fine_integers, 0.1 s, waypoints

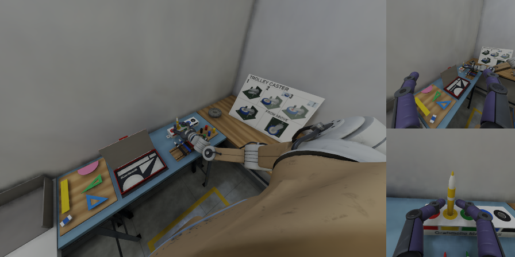R 593 -316 937, 99 0 -17, 0 -100 1, 19, tips 0 -18 146, 0 18 147. L 329 310 1227, 62 -78 -7, -78 -62 8, 126, tips 0 75 146, 0 -74 147. Base. Head -37 46. Camera 79 -47 1499, 56 -42 -72, -60 -80 0
59323,-31608,93687,23947,66,20228,1944,0,-1837,14586,0,1767,14658,32861,31043,122673,17617,-7661,15782,12610,0,7457,14601,0,-7410,14652,0,0,0,-6409,8017

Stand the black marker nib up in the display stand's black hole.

55573,-30759,95511,26119,116,16760,1969,0,-1770,14581,0,1747,14649,32888,31010,122676,17615,-7674,15791,12610,0,7458,14601,0,-7410,14652,54,-4,0,-6400,7994
